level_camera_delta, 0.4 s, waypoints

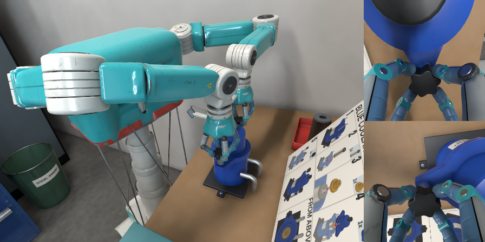R 60 413 458, 0 100 0, 99 0 15, 30, tips 0 -22 122, 23 0 123, 0 22 122, -22 0 122. L 146 413 612, 0 100 1, -98 0 -21, 29, tips 0 21 122, 23 0 122, 0 -21 122, -23 0 122. Base. Camera 596, -6 54 84, 99 12 0

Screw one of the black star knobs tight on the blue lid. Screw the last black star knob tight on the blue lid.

R500499500500611500485t500521488i467500479m500470481r531500481 L499499500499605500485t500479488i468500480m500530481r532500480 B500500500
